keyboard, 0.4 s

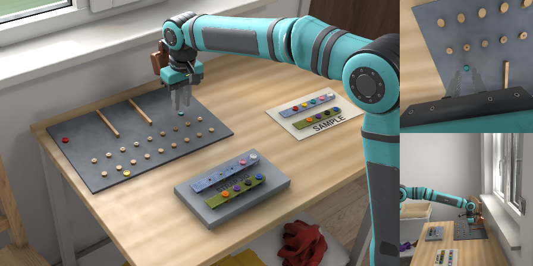R -12 877 1176, 0 100 0, -80 0 -59, 25. Base. Camera 923, 3 64 77, 100 -4 0

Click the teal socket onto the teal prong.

> a1 f7
